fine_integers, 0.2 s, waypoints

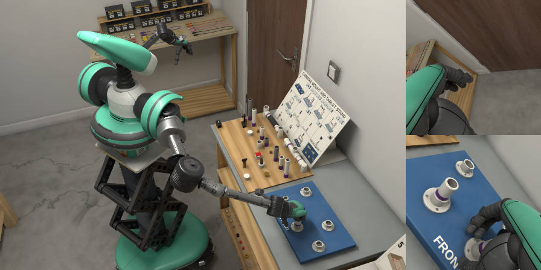R 133 -727 52, 3 -5 -100, 97 -22 4, 36, tips 15 21 124, 23 72 126, 6 73 126, -10 40 65, -22 39 59. L 532 161 307, 0 -1 -100, -100 0 0, 96, tips 15 12 123, 21 -106 124, 4 -106 125, -13 -107 122, -28 -104 102. Base. Camera -706 -1075 1298, 55 51 -66, 63 -77 -7
13280,-72700,5215,24170,19227,-90,3617,1501,2137,12393,2338,7239,12578,626,7268,12571,-1008,3993,6458,-2158,3924,5905,53178,16103,30690,22187,-22180,45,9600,1514,1200,12309,2107,-10567,12423,401,-10621,12530,-1250,-10690,12154,-2810,-10440,10220,0,0,0

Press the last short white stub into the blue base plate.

13031,-72493,4392,24486,19618,23,3610,1513,2135,12395,2334,7234,12580,622,7262,12575,-1056,4075,6752,-2132,3924,5871,53292,15691,30750,22203,-22198,-8,9600,1514,1200,12309,2107,-10567,12423,401,-10621,12529,-1250,-10690,12154,-2810,-10440,10220,3,4,3
